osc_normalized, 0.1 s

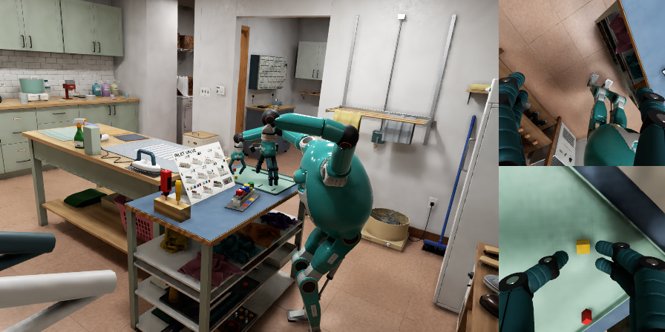R 490 -457 873, 0 0 -100, 100 6 0, 32, tips 0 -25 146, 12 24 146, -12 24 147. L 398 425 1156, 0 0 -100, 35 -94 1, 126, tips 0 75 145, 12 -74 147, -12 -74 147. Base. Camera 553 1732 1597, -6 -95 -29, -100 4 7

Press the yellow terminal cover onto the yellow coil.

[-0.003, 0.000, -0.037, 0.000, 0.000, 0.000, 0.50, 0.000, 0.000, 0.000, 0.000, 0.000, 0.000, 0.000, 0.000, 0.000, 0.000, 0.000, 0.000, 0.000, 0.000, 0.000, -1.00, 0.000, 0.000, 0.000, 0.000, 0.000, 0.000, 0.000, 0.000, 0.000, 0.000, 0.000, 0.000]
